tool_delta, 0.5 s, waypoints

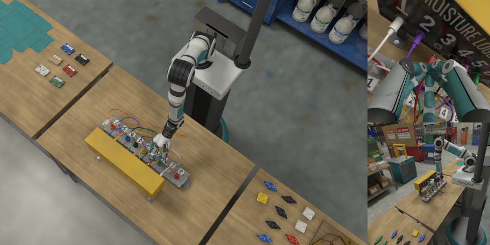R -61 1798 633, -45 68 -58, -62 23 75, 6, tips 0 -10 145, 10 -3 145, 6 8 145, -6 11 146, -11 -6 146. Base. Camera 1965, 5 90 42, 100 -6 0

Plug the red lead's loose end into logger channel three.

R502501509500500500494t500504498i492503496m495494495r505491494l510505494 B500500500
